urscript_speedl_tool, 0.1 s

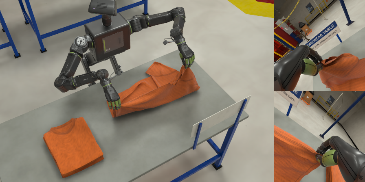R -140 1531 1157, 14 96 -23, 47 -27 -84, 0, tips 16 44 122, 20 57 126, 4 56 125, -12 51 122, -28 53 109. L 299 1414 1393, 12 97 -23, -48 26 84, 0, tips 16 -44 122, 22 -58 125, 3 -56 124, -13 -52 122, -28 -54 109. Base. Camera 1721, -1 77 64, 100 1 0

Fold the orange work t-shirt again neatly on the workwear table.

speedl(in_tool([0.008, -0.063, -0.139, -0.10, 0.01, -0.08]), a=5) # right
rq_move(255) # right
set_thumb([0.000, 0.000, 0.000]) # right
set_index([0.000, 0.000, 0.000]) # right
set_middle([0.000, 0.000, 0.000]) # right
set_ring([0.000, 0.000, 0.000]) # right
set_little([0.000, 0.000, 0.000]) # right
speedl(in_tool([-0.015, 0.074, -0.158, 0.10, 0.02, 0.02]), a=5) # left
rq_move(255) # left
set_thumb([0.000, 0.000, 0.000]) # left
set_index([0.000, 0.000, 0.000]) # left
set_middle([0.000, 0.000, 0.000]) # left
set_ring([0.000, 0.000, 0.000]) # left
set_little([0.000, 0.000, 0.000]) # left
set_base([0.000, 0.000, 0.00])
